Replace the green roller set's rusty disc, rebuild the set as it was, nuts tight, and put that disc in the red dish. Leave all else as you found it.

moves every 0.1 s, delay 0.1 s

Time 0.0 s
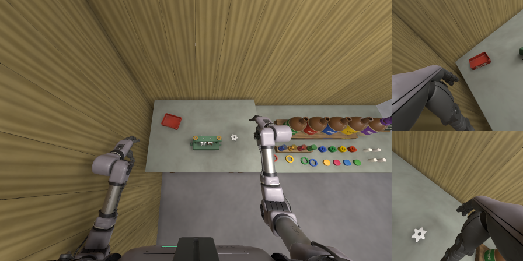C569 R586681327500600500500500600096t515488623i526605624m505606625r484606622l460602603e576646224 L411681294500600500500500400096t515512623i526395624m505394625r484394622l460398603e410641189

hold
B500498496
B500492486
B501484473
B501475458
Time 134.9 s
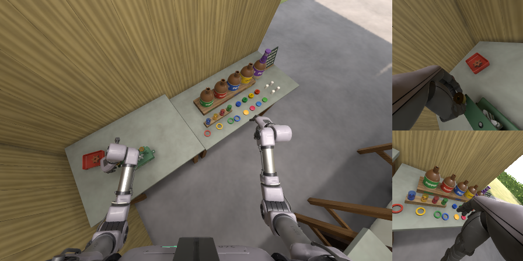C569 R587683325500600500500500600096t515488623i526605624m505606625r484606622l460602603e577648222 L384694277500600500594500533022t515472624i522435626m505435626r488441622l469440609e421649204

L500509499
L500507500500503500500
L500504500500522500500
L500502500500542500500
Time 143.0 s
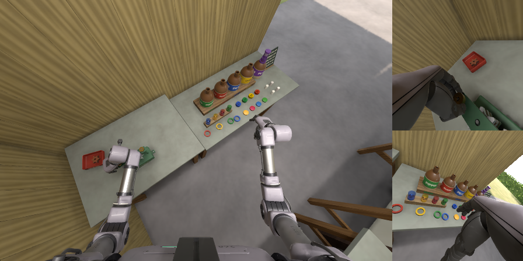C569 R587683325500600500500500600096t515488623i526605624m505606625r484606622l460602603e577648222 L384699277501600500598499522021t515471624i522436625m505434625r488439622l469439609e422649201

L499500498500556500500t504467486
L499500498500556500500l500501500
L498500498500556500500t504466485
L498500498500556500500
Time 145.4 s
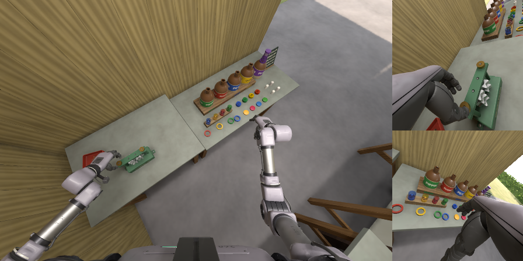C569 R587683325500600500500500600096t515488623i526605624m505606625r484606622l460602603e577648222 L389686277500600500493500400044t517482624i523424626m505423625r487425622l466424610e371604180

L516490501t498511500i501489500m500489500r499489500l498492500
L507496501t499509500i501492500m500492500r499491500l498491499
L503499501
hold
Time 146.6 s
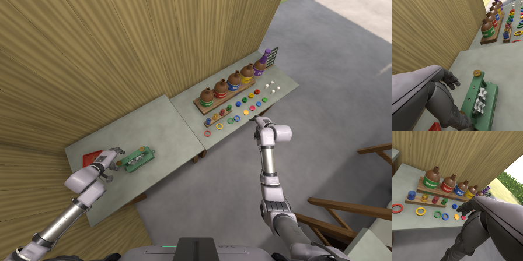C569 R587683325500600500500500600096t515488623i526605624m505606625r484606622l460602603e577648222 L394682278500600500493500400071t515496625i524411626m505410625r485410622l463410609e371605179

done
